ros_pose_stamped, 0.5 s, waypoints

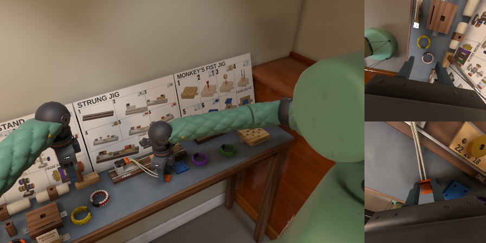R 710 -98 17, 0 0 -100, 52 -85 0, 30. L 761 213 202, 0 0 -100, 98 -18 0, 54. Camera 25 376 871, 62 -52 -58, -65 -76 -2
right_pose: {position: {x: 0.7101, y: -0.0982, z: 0.0167}, orientation: {x: -0.962, y: -0.273, z: -0.001, w: 0.001}}
right_gripper: {position: 0.0297}
left_pose: {position: {x: 0.7614, y: 0.2127, z: 0.2024}, orientation: {x: -0.767, y: -0.642, z: 0.002, w: 0.001}}
left_gripper: {position: 0.0543}

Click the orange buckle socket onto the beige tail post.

right_pose: {position: {x: 0.7111, y: -0.0989, z: 0.0510}, orientation: {x: -0.962, y: -0.273, z: -0.002, w: 0.002}}
right_gripper: {position: 0.0194}
left_pose: {position: {x: 0.7615, y: 0.2124, z: 0.2023}, orientation: {x: -0.767, y: -0.642, z: 0.003, w: 0.001}}
